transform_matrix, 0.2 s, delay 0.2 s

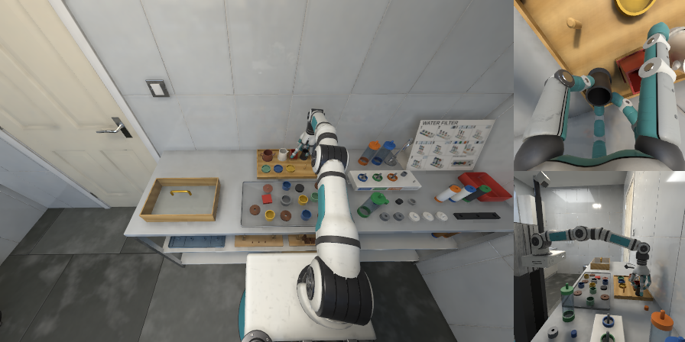R 799 -129 69, 0 0 -100, 98 17 0, 36, tips 0 -26 146, 98 -32 141, 15 21 146, -16 21 146, -90 -29 145. Base. Camera 21 185 820, 64 -1 -77, -1 -100 0
matrix: -0.173 0.985 -0.003 0.799 0.985 0.173 -0.002 -0.129 -0.001 -0.003 -1.000 0.069; gripper: 0.036; thumb: 0.000 -0.026 0.146; index: 0.098 -0.032 0.141; middle: 0.015 0.021 0.146; ring: -0.016 0.021 0.146; little: -0.090 -0.029 0.145
base: 0.000 0.000 0.000

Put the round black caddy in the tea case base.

matrix: -0.173 0.985 -0.002 0.799 0.985 0.173 -0.002 -0.129 -0.002 -0.002 -1.000 0.066; gripper: 0.021; thumb: 0.000 -0.012 0.139; index: 0.100 -0.033 0.139; middle: 0.007 0.010 0.140; ring: -0.008 0.010 0.140
